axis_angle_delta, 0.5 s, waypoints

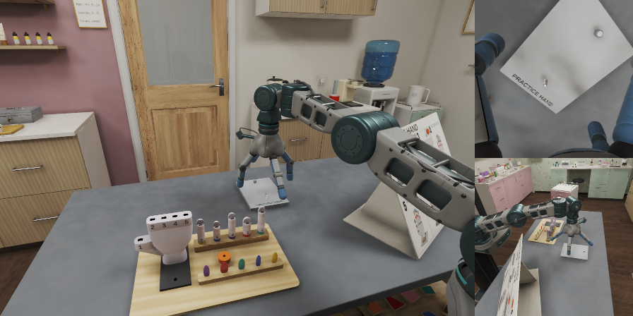R 681 21 935, 0 0 -100, 0 -100 0, 150, tips 0 -85 157, 124 0 138, 0 84 158, -124 0 138. Base. Camera 35 297 1322, 88 -25 -41, -27 -96 0

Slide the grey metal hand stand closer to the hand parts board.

position: 0.1 0.3 -5.7; gripper: 15.0; thumb: 0.0 0.0 0.1; index: 0.0 0.0 0.0; middle: 0.0 0.0 0.0; ring: 0.0 0.0 0.0
base: 0.0 0.0 0.0
